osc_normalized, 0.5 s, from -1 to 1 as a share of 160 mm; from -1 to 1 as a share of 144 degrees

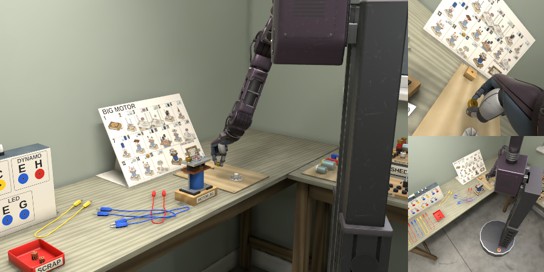R 314 -439 73, 0 0 -100, 76 -64 1, 7, tips 12 26 104, 13 53 105, 6 37 54, -8 34 49, -18 34 43. Base. Camera 84 1118 599, 17 -95 -26, -98 -18 0

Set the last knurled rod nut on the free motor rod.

[0.096, 0.411, 0.512, -0.001, -0.001, 0.058, 1.00, 0.000, 0.000, 0.000, 0.000, 0.000, 0.000, 0.001, 0.006, -0.008, 0.000, 0.000, 0.000, -0.001, 0.006, -0.004, 0.000, 0.000, 0.000]
